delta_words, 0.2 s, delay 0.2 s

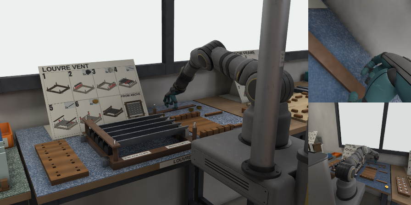R 77 412 1391, 0 100 0, -56 0 83, 23, tips 13 15 91, 13 64 92, 5 37 62. Base. Camera 421, 0 26 96, 100 1 0

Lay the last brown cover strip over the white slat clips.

R left 1 down 15 tipaway 0t500500500i500500500m500500500 B500500500
